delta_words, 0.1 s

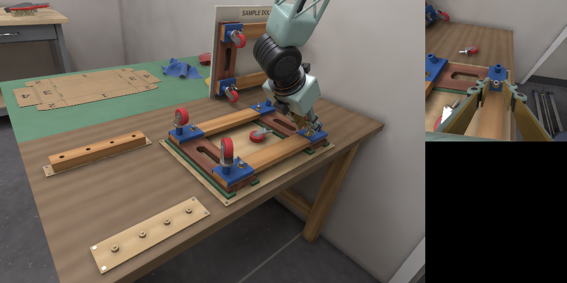R 334 399 748, 53 74 42, 62 0 -78, 37. Base. Camera 1297, 4 54 84, 100 -7 0

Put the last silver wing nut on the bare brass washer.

R right 7 away 2 tipaway 1 cw 1 tipright 2 close 11 B500500500
